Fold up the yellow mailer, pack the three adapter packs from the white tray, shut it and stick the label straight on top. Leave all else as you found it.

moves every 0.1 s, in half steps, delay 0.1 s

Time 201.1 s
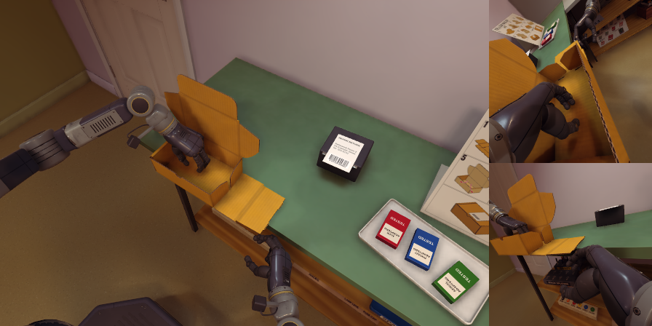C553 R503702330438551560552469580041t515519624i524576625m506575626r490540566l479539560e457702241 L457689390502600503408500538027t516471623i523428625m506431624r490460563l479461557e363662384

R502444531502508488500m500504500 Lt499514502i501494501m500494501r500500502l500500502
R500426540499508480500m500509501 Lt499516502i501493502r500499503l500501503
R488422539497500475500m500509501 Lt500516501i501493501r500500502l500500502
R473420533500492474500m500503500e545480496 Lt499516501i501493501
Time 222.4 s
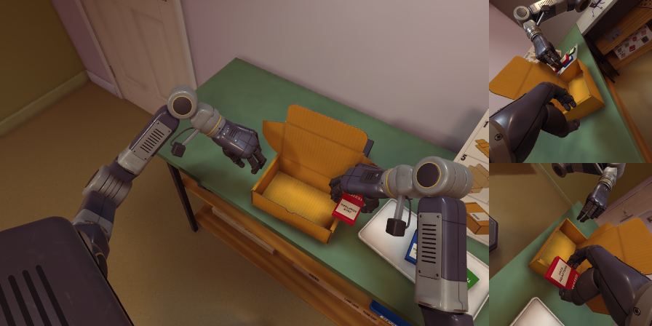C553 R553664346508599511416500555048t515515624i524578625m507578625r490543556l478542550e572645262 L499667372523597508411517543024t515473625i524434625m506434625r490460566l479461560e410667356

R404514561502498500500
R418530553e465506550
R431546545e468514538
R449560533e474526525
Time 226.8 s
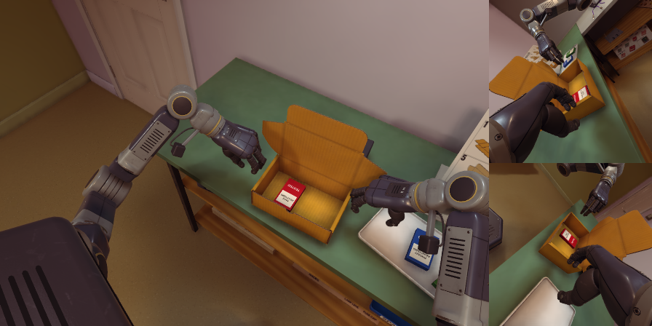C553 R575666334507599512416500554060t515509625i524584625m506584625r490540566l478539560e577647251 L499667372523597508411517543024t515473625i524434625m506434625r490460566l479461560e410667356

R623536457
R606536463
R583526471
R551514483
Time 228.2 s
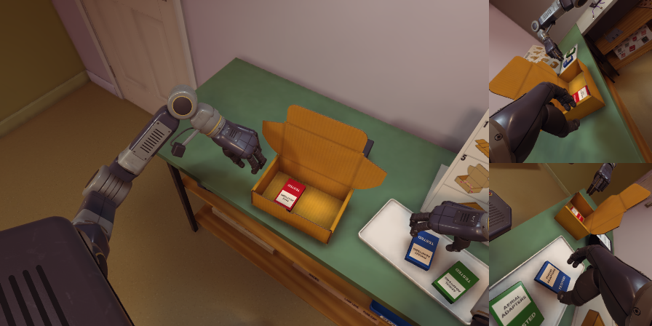C553 R605675325508599511416500555060t515509625i524584625m506584625r490540566l478539560e578642251 L499667372523597508411517543024t515473625i524434625m506434625r490460566l479461560e410667356

hold
R496520497t500498500i500503500m500503500
R492540497500498500500
R494542497
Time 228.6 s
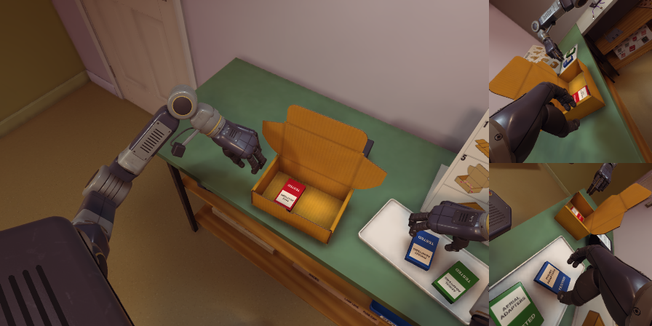C553 R604678325508599511416500555063t515508625i524586625m506586625r490540566l478539560e578645250 L499667372523597508411517543024t515473625i524434625m506434625r490460566l479461560e410667356

R498534500
R498530498e498510500
R496524497e500506500
R498514498
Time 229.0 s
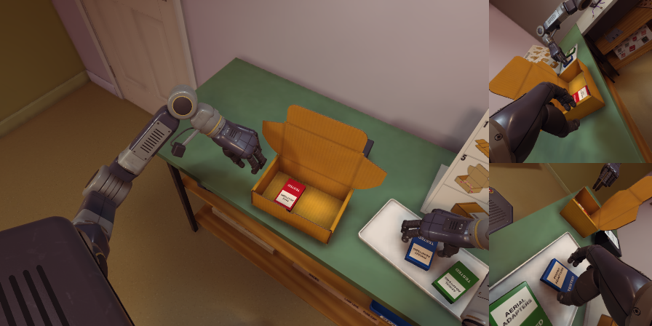C553 R604686325508599511416500554065t515507625i524587625m506587625r490540566l478539560e577648249 L499667372523597508411517543024t515473625i524434625m506434625r490460566l479461560e410667356

hold
hold
hold
Rt500508500i500492500m500492500
Rt500511500i500488500m500488500
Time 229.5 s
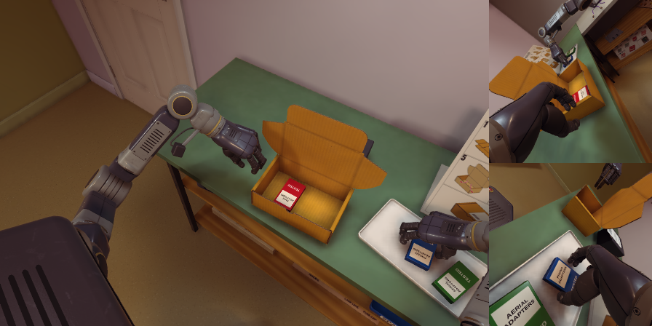C553 R604687325508599511416500554064t515507625i524587625m506587625r490540566l478539560e577648249 L499667372523597508411517543024t515473625i524434625m506434625r490460566l479461560e410667356

Rt500511500i500488500m500488500
Rt500499500i500501500m500500499
Rt500504499i500501500m500501499r500500499l501500499
Rt500510499i500498500m500499499r500500497l501500497
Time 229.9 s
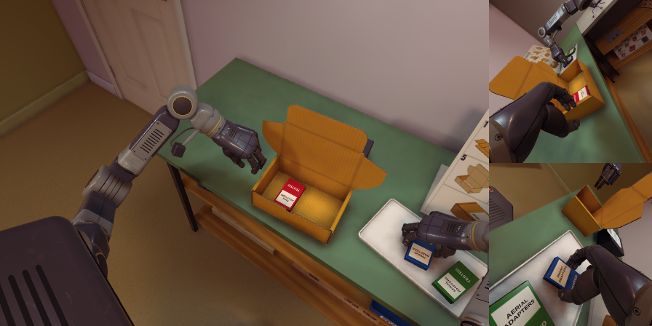C553 R604687325508599511416500554051t515513625i524580626m506579625r490540566l479539559e577648249 L499667372523597508411517543024t515473625i524434625m506434625r490460566l479461560e410667356

Ri499495499m500496499
Rt501511499i499492499m500493499r500500497l501500497
Rm500492499r500500497l501501497
Rt501511498
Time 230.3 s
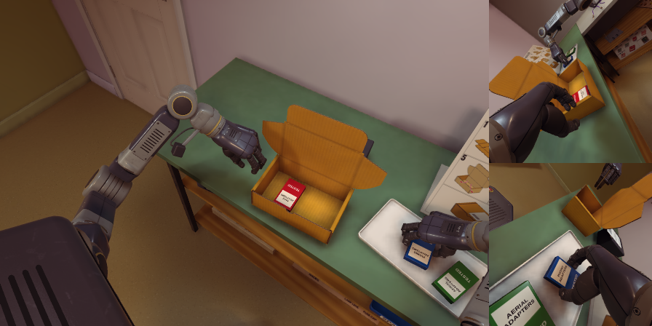C553 R604687325508599511416500554048t515515625i523578625m506578625r490540562l479539556e577648249 L499667372523597508411517543024t515473625i524434625m506434625r490460566l479461560e410667356

Rm500494499r500500497l500500498
Rt500512498l500500498
Rr500501497l500500498
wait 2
R498478498t501512499r499501498l500501499
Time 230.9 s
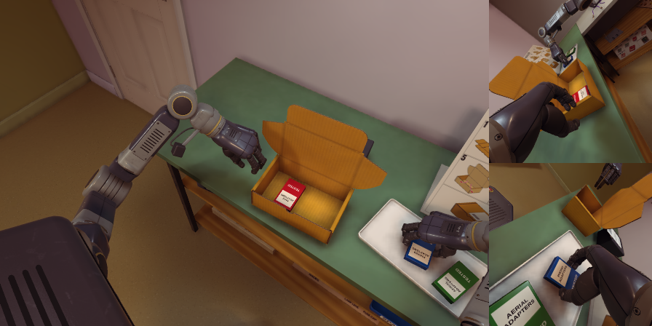C553 R604687325508599511416500554048t515515624i523578625m506578625r491541558l479540553e577648249 L499667372523597508411517543024t515473625i524434625m506434625r490460566l479461560e410667356

R496456499
R484448502
R469448508r500502499l500501499
R437450515
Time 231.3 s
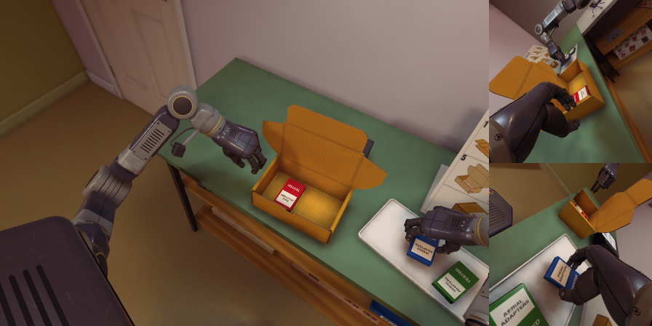C553 R602679325508599512416500554048t515515624i523578625m506578625r490542556l479541551e578645249 L499667372523597508411517543024t515473625i524434625m506434625r490460566l479461560e410667356

R404454525500498500500e501510492
R384460532e498512500
R380466535e494510511
R385468542e490502527
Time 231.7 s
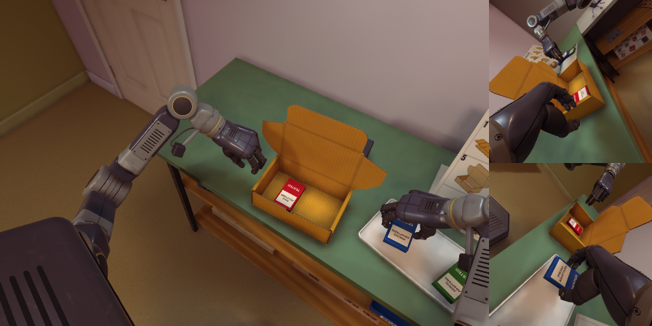C553 R581669331508599512416501554048t515515624i523578625m506578625r490543556l478541551e578647249 L499667372523597508411517543024t515473625i524434625m506434625r490460566l479461560e410667356

R390470549e486496542
R395478558e480494552
R402490565e475492559
R415502559e474494555
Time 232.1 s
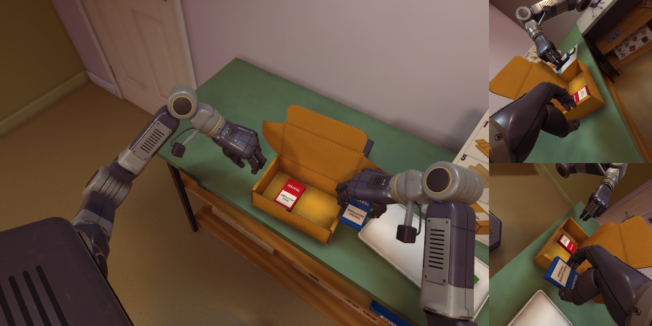C553 R560664341508599511416501554048t515515624i523578625m506578625r490543556l478541551e575646256 L499667372523597508411517543024t515473625i524434625m506434625r490460566l479461560e410667356

R433516545e476504543
R455536530e482518524
R475554517e489528508
R487562508
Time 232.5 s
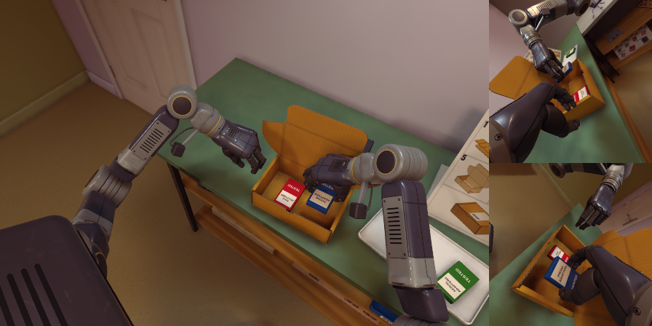C553 R544670353508599511416501554048t515515624i523578625m506578625r490543556l478541551e570649265 L499667372523597508411517543024t515473625i524434625m506434625r490460566l479461560e410667356

R493562503
R498552500
R498538498
R498532498
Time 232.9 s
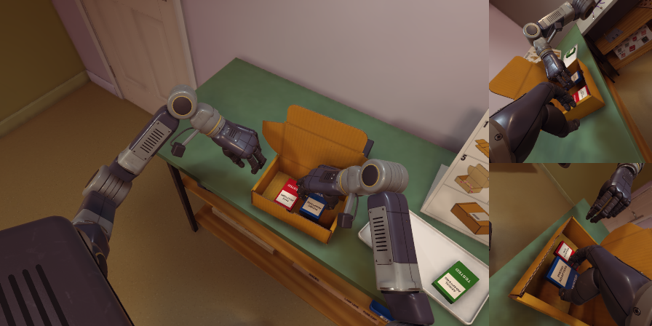C553 R543681354508599511415500553048t515515624i523578625m506578625r490543556l478541551e569654264 L499667372523597508411517543024t515473625i524434625m506434625r490460566l479461560e410667356

R500530498
R500518498
hold
hold
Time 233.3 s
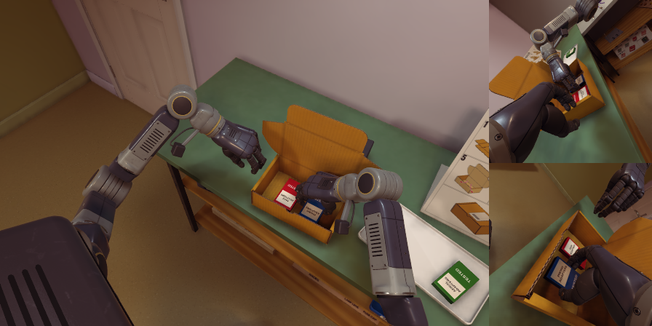C553 R543688354508599511415500553048t515515624i523578625m506578625r490543556l478541551e568658263 L499667372523597508411517543024t515473625i524434625m506434625r490460566l479461560e410667356

hold
hold
R501498496
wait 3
Rt500506500i500497500m500497500
Rt499500500i500499500m500499500
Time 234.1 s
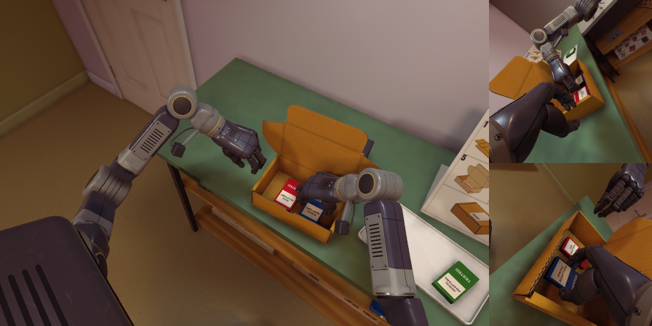C553 R543688354508599512415500553048t515515624i523578625m506578625r490543556l478541551e568658263 L499667372523597508411517543024t515473625i524434625m506434625r490460566l479461560e410667356

Rt500499500i500502500m500501500
Rt500498500i500503500m500503500
Rt500497500i500504500m500504500
Rt500496500i500504500m500505500r500499502l500499501
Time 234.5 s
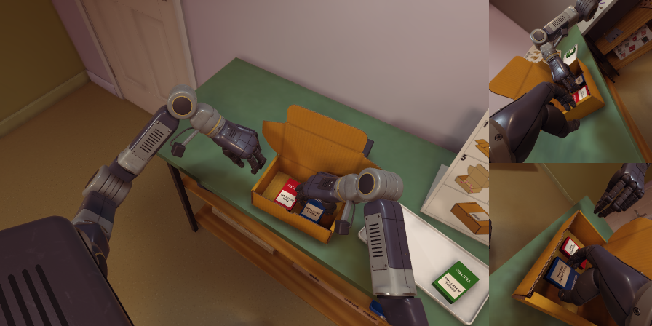C553 R543688354508599512415500553053t515512625i524580625m506580625r490543556l478541551e568658263 L499667372523597508411517543024t515473625i524434625m506434625r490460566l479461560e410667356

Ri500503500r500496504l500498505
Rt500499500r500499505l500499504
Rr500499503
Rr500501504l501499504
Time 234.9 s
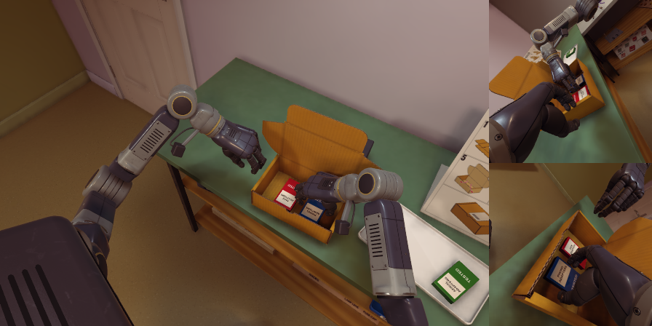C553 R543688354508599512415500553060t515509625i524584625m506584625r490541559l478540554e568658263 L499667372523597508411517543024t515473625i524434625m506434625r490460566l479461560e410667356

R500488498l501499504
R500466498r500501503l501499504
R500440498r500500502e507464509
R498416498l500500501e508450513
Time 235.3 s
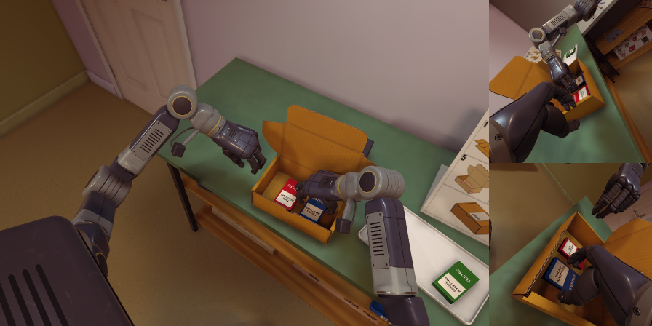C553 R543684354508599512416500554060t515509625i524584625m506584625r490542564l479539559e568657264 L499667372523597508411517543024t515473625i524434625m506434625r490460566l479461560e410667356

R503416494r500499501e506452513
R508436489r500499501
R526460473500504500500
R553478453500510500500
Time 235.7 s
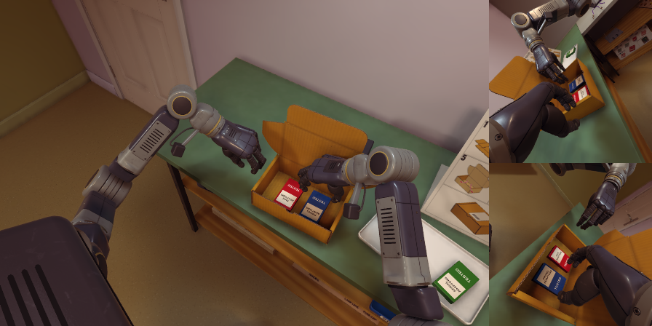C553 R544667352508599512416500554060t515509625i524584625m506584625r490541565l479539560e571647264 L499667372523597508411517543024t515473625i524434625m506434625r490460566l479461560e410667356

R577486438500514500500e529506441
R595492431500516502500e530504432
R603498428500516502500e526504431
R605504428500516500500e520508434
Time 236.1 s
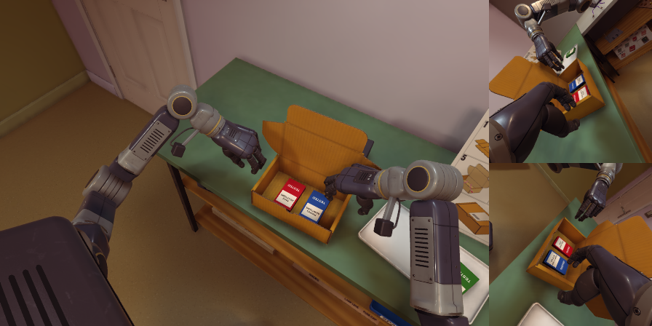C553 R560665341508599511421500561060t515509625i524584625m506584625r490540566l479539560e576648254 L499667372523597508411517543024t515473625i524434625m506434625r490460566l479461560e410667356

R605512428500516500500e515510439
R607516430500518500500e510508443
R607520432498518500500e507504451
R605524432498516498500e504504456
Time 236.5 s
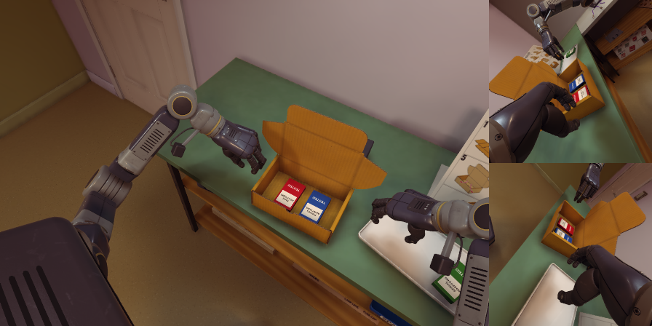C553 R583667326509599510430499571060t515509625i524584625m506584625r490540566l479539560e580650239 L499667372523597508411517543024t515473625i524434625m506434625r490460566l479461560e410667356

R602528434500516498500e503504464
R600526435500516500500e502498470
R587522444500514500500e503492480
R567514455498510498500
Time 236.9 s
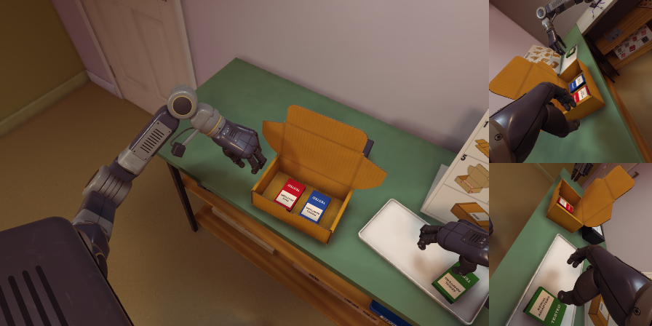C553 R609674310510599509440499580060t515509625i524584625m506584625r490540566l479539560e580650229 L499667372523597508411517543024t515473625i524434625m506434625r490460566l479461560e410667356

R542506472498508498500
R516502488
hold
hold
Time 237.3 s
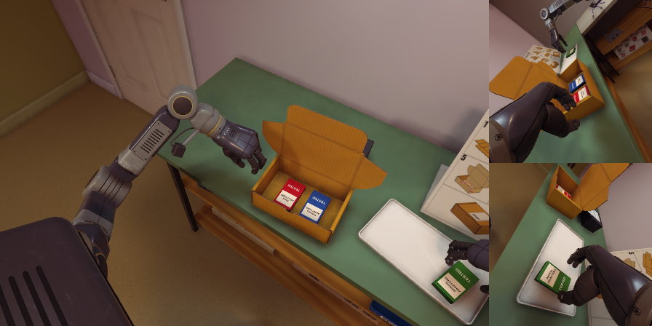C553 R617675305511599508444500583060t515509625i524584625m506584625r490540566l479539560e581649228 L499667372523597508411517543024t515473625i524434625m506434625r490460566l479461560e410667356

hold
hold
R496498501
hold
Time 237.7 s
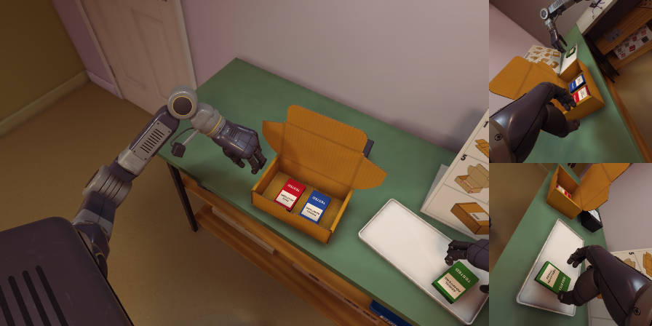C553 R617675305511599507444500583060t515509625i524584625m506584625r490540566l479539560e581649228 L499667372523597508411517543024t515473625i524434625m506434625r490460566l479461560e410667356

hold
hold
R498520500t500498500i500503500m500503500
R496538499500502500500
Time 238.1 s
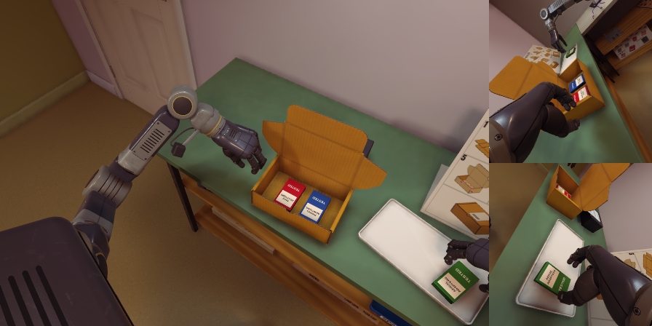C553 R617677305511599508444500583061t515509625i524584625m506585625r490540566l479539560e580650228 L499667372523597508411517543024t515473625i524434625m506434625r490460566l479461560e410667356

R496542497500504500500t500498500m500502500
R498534498
R498528500
R498524500
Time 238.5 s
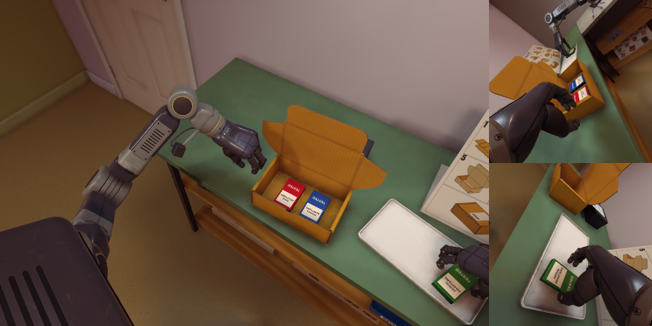C553 R616684305511599507445500584064t515507625i524587625m506587625r490540566l479539560e579654227 L499667372523597508411517543024t515473625i524434625m506434625r490460566l479461560e410667356

R498514500
R498504498
hold
hold
Rt500503500i500496500m500496500
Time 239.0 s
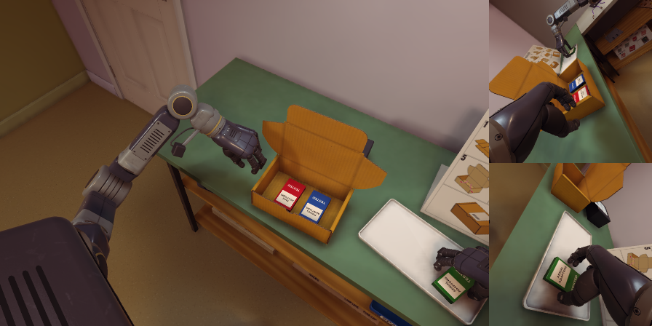C553 R616687305512599507445500584065t515507625i524587625m506587625r490540566l479539560e579656227 L499667372523597508411517543024t515473625i524434625m506434625r490460566l479461560e410667356

Rt500511500i500488500m500488500
Rt500511500i500488500m500488500
Rt500510500i500494500m500493500
Rt500501500i500499500m500500499
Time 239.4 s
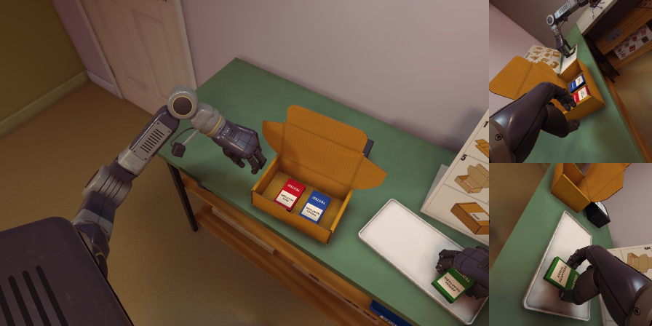C553 R616687305511599507445500584050t515513625i524578626m506578626r490540566l479539560e579656227 L499667372523597508411517543024t515473625i524434625m506434625r490460566l479461560e410667356

Rt501506499i500498499m500498499r500500499l500501499
Rt501510498i499495499m500495498r500500497l501500497
Rt501511498l501501497
Rt501512498i499493499m500493499r500500497
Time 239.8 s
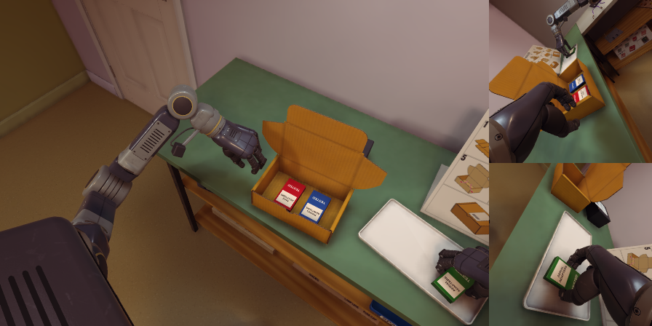C553 R616687305511599507445500584049t515514624i523578625m506578625r490540563l479539557e579656227 L499667372523597508411517543024t515473625i524434625m506434625r490460566l479461560e410667356

Rr500500497l501500498
Rt500511499l500500498
Rr500500497l500500498
hold
Rt500512499r500501497l500501498
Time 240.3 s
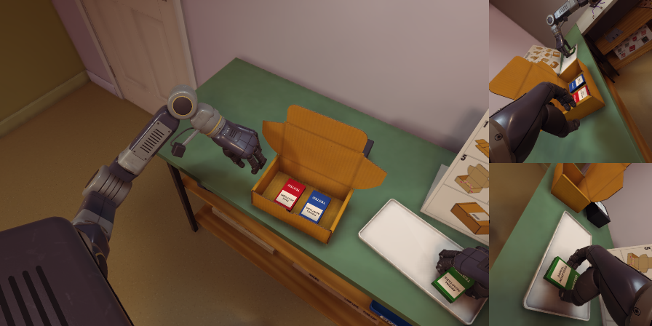C553 R616687305511599507445500584048t515514624i523577625m506577625r490541559l479540554e579656227 L499667372523597508411517543024t515473625i524434625m506434625r490460566l479461560e410667356

hold
hold
R498476500r499501498l500501498
R496456499
R492454503e508474503
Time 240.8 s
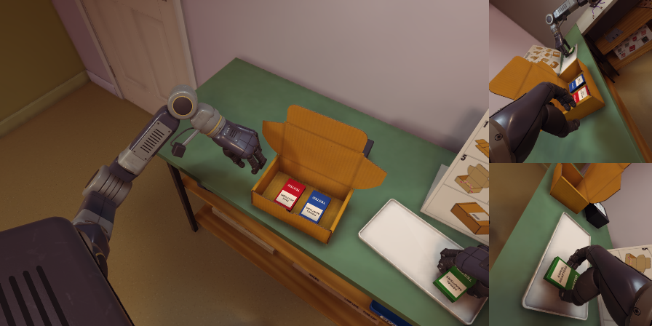C553 R616684305511599507445500584048t515514624i523577625m506577625r490542557l478541552e579656227 L499667372523597508411517543024t515473625i524434625m506434625r490460566l479461560e410667356

R480460509500496500500
R454460528500492500500
R424460548500486500500
R404466561500484500500e499496532
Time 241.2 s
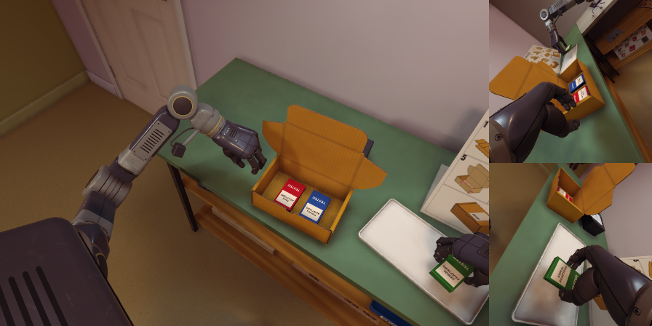C553 R609675310511599508441500581048t515514624i523577625m506577625r490542556l478542551e580652228 L499667372523597508411517543024t515473625i524434625m506434625r490460566l479461560e410667356

R394472566500482500500e499496538
R391476567502482500500e495500546
R391478569502480500500e492496553
R391478567500480500500e491488561
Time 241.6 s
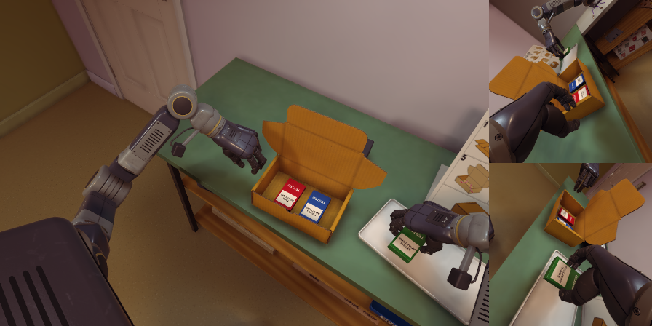C553 R587670324510599510431500572048t515514624i523577625m506577625r490542556l478542551e580651236 L499667372523597508411517543024t515473625i524434625m506434625r490460566l479461560e410667356

R393478568500482500500e488484567
R393476568500482502500e482486572
R395476568500482502500e477480576
R398488566502482500500e473482575
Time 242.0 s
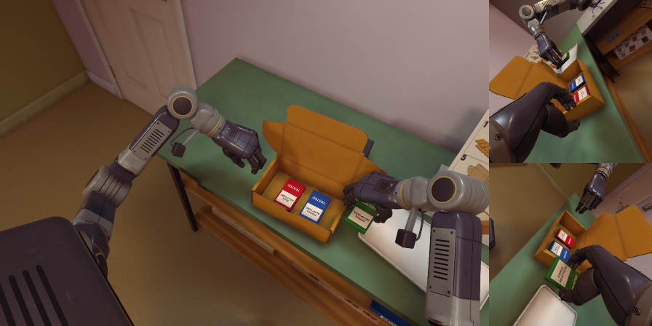C553 R563665340508599510421500562048t515514624i523577625m506577625r490542556l478542551e577648251 L499667372523597508411517543024t515473625i524434625m506434625r490460566l479461560e410667356

R406504561502482500500e468494566
R431518545e473506549
R458530528502496500500e482514528 L503500494500502500500
R478546515e488524510 L523506483503508496500
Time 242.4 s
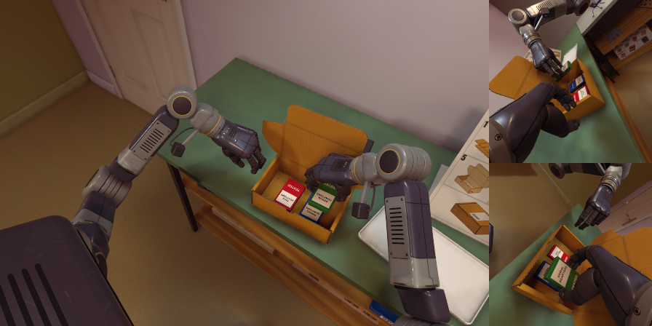C553 R545667352507599511415500553048t515514624i523577625m506577625r490542556l478542551e571646264 L499667372523597508411517543024t515473625i524434625m506434625r490460566l479461560e410667356

R487558508e492530503 L540512471503514492500
R493552503 L538516471501512494500
R498540498500500500500 L525518479501508496500
R501532496 L512526490
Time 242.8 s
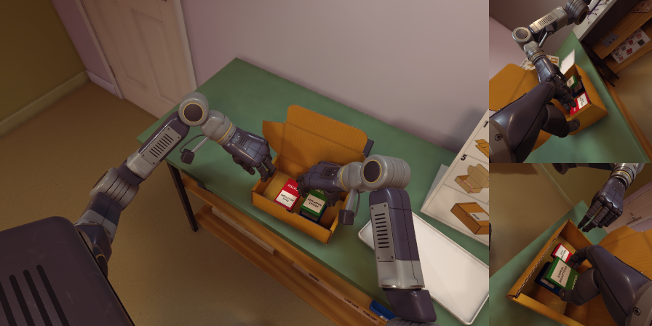C553 R543679354507599512415500553048t515514624i523577625m506577625r490542556l478542551e569653265 L507670367528596507416520551024t515473625i524434625m506434625r490460566l479461560e415670355

R500530498 L503536494500502498500
R498518498 L498540498
L498538500
R500498498 L498524498
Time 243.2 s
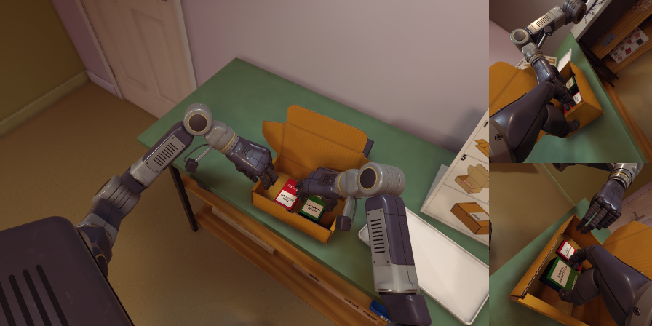C553 R542684354507599512415500553048t515514624i523577625m506577625r490542556l478542551e568656264 L507679367528596507417521552024t515473625i524434625m506434625r490460566l479461560e414675352

hold
hold
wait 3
R501498496
hold
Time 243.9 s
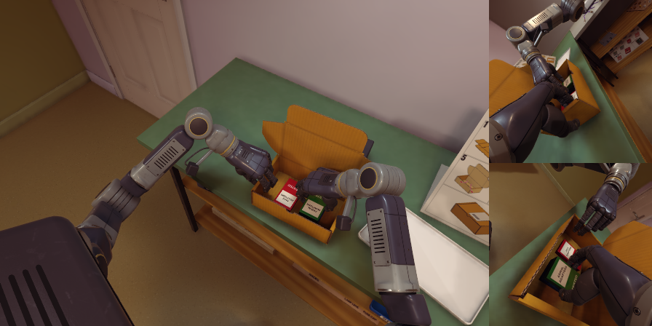C553 R543683354507599512415500553048t515514624i523577625m506577625r490542556l478542551e568656264 L507680366528596507417521552024t515473625i524434625m506434625r490460566l479461560e414676351

R501498496
hold
hold
Rt501509499i500496500m499496499r500501500 L500506498t500495500i500504500m500504500
Rt500503500i500499500m500499500 L500512498t500494500m500505500e496500499
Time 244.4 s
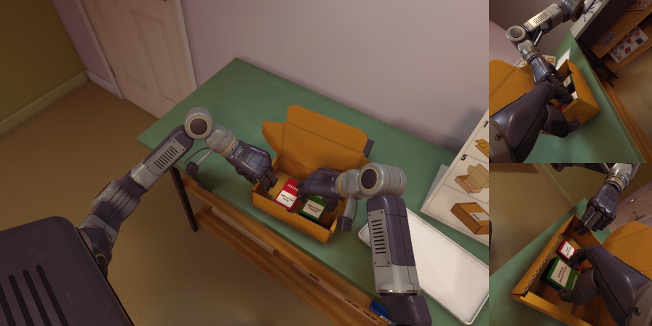C553 R543683354507599512415500553048t515514624i523577625m506577625r490542556l478542551e568656264 L507680366528596507417521552022t515472625i524435625m506435625r490460566l479461560e414676351

Rt500499500i500501500m500501500r500499500 L498510500t500494500i500505500m500505500
R500496498t500498500i500502500m500502500r500499500 L498502500t500495500i500505500m500505500
R500476498t500497500i500503500m500503500 Lt500495500i500505500m500505500
R498448498 Lt500495500i500505500m500506500
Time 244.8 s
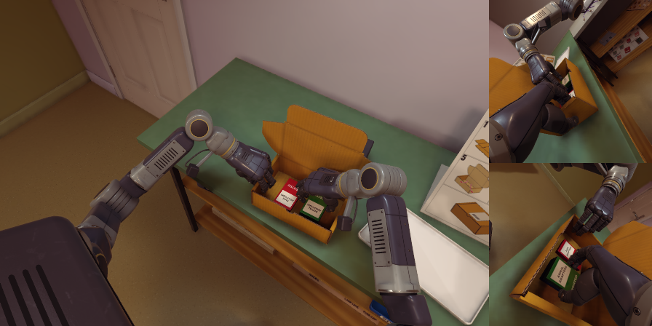C553 R543681354507599512415500553053t515512624i524579625m506580625r490541556l478542551e569655264 L507682367528596507417521552009t515465625i524441625m506441626r490460566l479461560e413676351

R498418498502504500500t500499500i500502500m500503500r500499502l500499501e506454513 Lt500499500i500505500m500501500
R498402498502512502500r500499506l500499503e509446509 Lt501491497i499504499m500504498r500500499
R497404495505536509500t500501500i500501500l501497504e516462488 Lt503476490i497510496m499511494r500500497l500500498
R491418493508560515500i500501500l501499505 Lt505463481i496516492m498518490
